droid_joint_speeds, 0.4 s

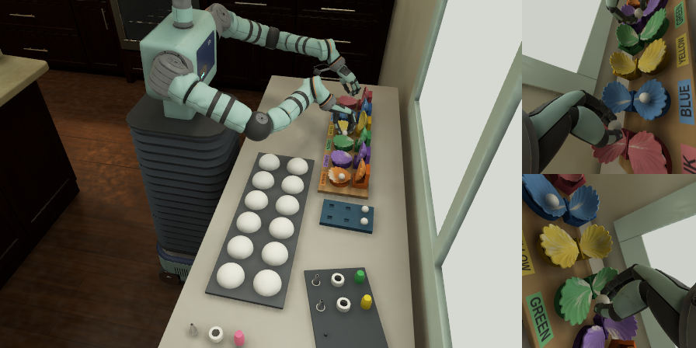R joints 66 18 -59 78 44 -91 70, 596 -5 953, 23 -29 -93, 93 34 13, 15, tips 14 23 105, 18 51 106, 4 51 106. L joints 43 50 -33 92 62 -63 14, 604 257 964, 30 18 -94, -79 60 -14, 15, tips 12 -24 104, 17 -52 105, 3 -51 105. Torso joints 301. Base. Camera 567 -1252 1811, -17 73 -66, 98 22 -1

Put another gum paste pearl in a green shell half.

[-0.06, -0.21, -0.17, -0.35, -0.34, 0.20, 0.10, 1.00, 0.000, 0.000, 0.000, 0.000, 0.000, 0.000, 0.000, 0.000, 0.000, -0.26, -0.01, -0.01, -0.18, -0.23, 0.49, -0.36, 1.00, 0.004, 0.000, 0.000, 0.000, 0.000, 0.000, 0.000, 0.000, 0.000, 0.000, 0.000, 0.000, 0.000]
